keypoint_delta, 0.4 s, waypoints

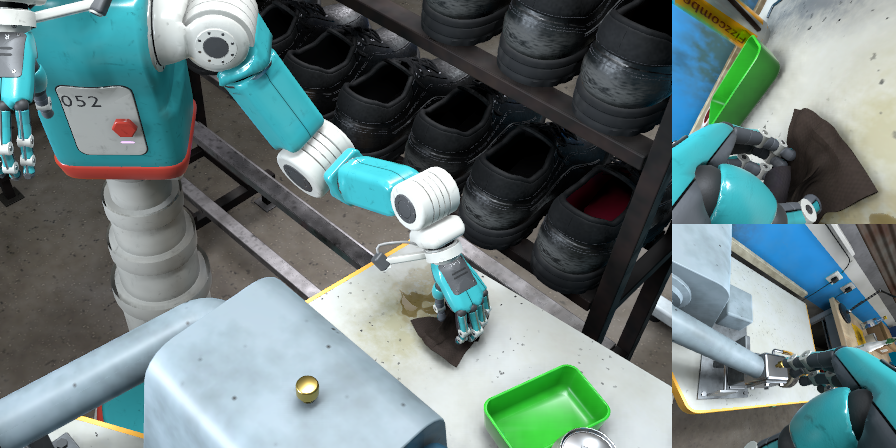R -251 442 524, 0 100 0, 0 0 -100, 63, tips 10 -8 81, 14 69 82, 3 70 83, -8 70 80, -19 69 68. L 143 780 583, 1 100 -2, -56 2 83, 27, tips 10 -13 82, 14 -50 83, 3 -50 82, -8 -45 80, -18 -46 72. Camera 1550, 0 72 69, 100 -1 0

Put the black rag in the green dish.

R500500500500500499500500499 L462501501497500503502500496t500500500i500499500m500500500r500500500l500500500
